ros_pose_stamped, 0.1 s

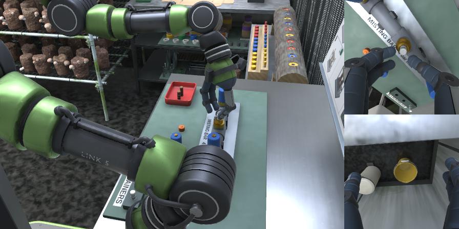R 625 -271 88, 0 0 -100, 100 0 0, 126, tips 0 -75 146, 12 74 147, -12 74 147. L 676 158 126, -4 4 -100, 69 -72 -5, 18, tips 0 18 145, 12 -17 147, -12 -17 146. Base. Camera 728 -549 617, -20 79 -58, 98 21 -4
right_pose: {position: {x: 0.6246, y: -0.2708, z: 0.0878}, orientation: {x: -0.707, y: -0.707, z: 0.001, w: 0.001}}
right_gripper: {position: 0.1261}
right_thumb: {thumb_x: 0.0000, thumb_y: -0.0749, thumb_z: 0.1456}
right_index: {index_x: 0.0115, index_y: 0.0736, index_z: 0.1467}
right_middle: {middle_x: -0.0115, middle_y: 0.0736, middle_z: 0.1467}
left_pose: {position: {x: 0.6758, y: 0.1576, z: 0.1259}, orientation: {x: -0.928, y: -0.373, z: 0.011, w: 0.024}}
left_gripper: {position: 0.0184}
left_thumb: {thumb_x: 0.0000, thumb_y: 0.0184, thumb_z: 0.1452}
left_index: {index_x: 0.0115, index_y: -0.0174, index_z: 0.1470}
left_middle: {middle_x: -0.0115, middle_y: -0.0169, middle_z: 0.1461}
base: {forward: 0.0000, left: 0.0000, turn_left: 0.000}

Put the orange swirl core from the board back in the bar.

right_pose: {position: {x: 0.6245, y: -0.2708, z: 0.0879}, orientation: {x: -0.707, y: -0.707, z: 0.001, w: 0.000}}
left_pose: {position: {x: 0.6475, y: 0.1695, z: 0.1338}, orientation: {x: -0.927, y: -0.373, z: 0.011, w: 0.025}}
left_gripper: {position: 0.0242}
left_thumb: {thumb_x: 0.0000, thumb_y: 0.0213, thumb_z: 0.1452}
left_index: {index_x: 0.0115, index_y: -0.0203, index_z: 0.1460}
left_middle: {middle_x: -0.0115, middle_y: -0.0208, middle_z: 0.1461}
